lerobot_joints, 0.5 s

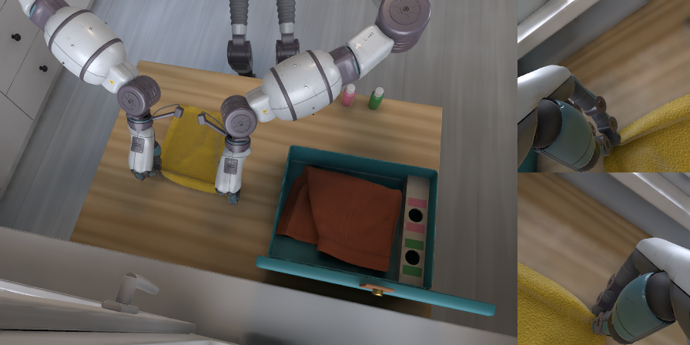R joints 124 54 -120 105 46 -57 88, 768 -307 792, -4 1 -100, 96 -29 -4, 0, tips 20 48 154, 30 66 156, 4 60 153. L joints 107 20 -96 86 46 -64 69, 826 -84 790, -4 1 -100, -99 16 4, 0, tips 23 -57 150, 37 -59 151, 5 -67 153. Torso joints 407. Camera 1217 38 1873, -37 -4 -93, 0 100 -4
{"right_j1.pos": 124.1, "right_j2.pos": 54.4, "right_j3.pos": -119.7, "right_j4.pos": 105.1, "right_j5.pos": 46.4, "right_j6.pos": -56.7, "right_j7.pos": 88.1, "right_grip.pos": 0, "right_thumb_x.pos": 20.4, "right_thumb_y.pos": 47.5, "right_thumb_z.pos": 154.1, "right_index_x.pos": 29.6, "right_index_y.pos": 65.6, "right_index_z.pos": 155.8, "right_middle_x.pos": 3.6, "right_middle_y.pos": 59.5, "right_middle_z.pos": 153.5, "left_j1.pos": 107.3, "left_j2.pos": 19.8, "left_j3.pos": -95.8, "left_j4.pos": 86.2, "left_j5.pos": 46.2, "left_j6.pos": -64.2, "left_j7.pos": 69.4, "left_grip.pos": 0, "left_thumb_x.pos": 22.8, "left_thumb_y.pos": -57.2, "left_thumb_z.pos": 150.0, "left_index_x.pos": 36.6, "left_index_y.pos": -58.8, "left_index_z.pos": 151.1, "left_middle_x.pos": 5.5, "left_middle_y.pos": -67.4, "left_middle_z.pos": 153.2, "t1.pos": 407.1}

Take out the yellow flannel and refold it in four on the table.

{"right_j1.pos": 127.6, "right_j2.pos": 55.5, "right_j3.pos": -119.7, "right_j4.pos": 107.6, "right_j5.pos": 49.3, "right_j6.pos": -58.8, "right_j7.pos": 86.5, "right_grip.pos": 0, "right_thumb_x.pos": 26.2, "right_thumb_y.pos": 86.3, "right_thumb_z.pos": 136.4, "right_index_x.pos": 28.4, "right_index_y.pos": 37.3, "right_index_z.pos": 143.0, "right_middle_x.pos": 6.4, "right_middle_y.pos": 49.9, "right_middle_z.pos": 147.9, "left_j1.pos": 109.4, "left_j2.pos": 20.7, "left_j3.pos": -94.5, "left_j4.pos": 88.7, "left_j5.pos": 48.1, "left_j6.pos": -66.9, "left_j7.pos": 69.0, "left_grip.pos": 0, "left_thumb_x.pos": 25.9, "left_thumb_y.pos": -81.0, "left_thumb_z.pos": 138.0, "left_index_x.pos": 29.0, "left_index_y.pos": -46.0, "left_index_z.pos": 145.1, "left_middle_x.pos": 6.6, "left_middle_y.pos": -56.6, "left_middle_z.pos": 149.0, "t1.pos": 407.0}
